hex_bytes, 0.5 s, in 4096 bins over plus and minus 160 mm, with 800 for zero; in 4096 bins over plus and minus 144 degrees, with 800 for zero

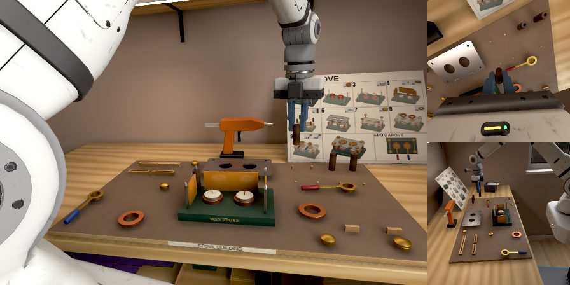R 202 168 630, 0 100 1, 87 0 -49, 17. Base. Camera 329, -2 30 95, 100 6 0

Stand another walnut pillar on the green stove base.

2ED69983C7FF80192DFFF800800800
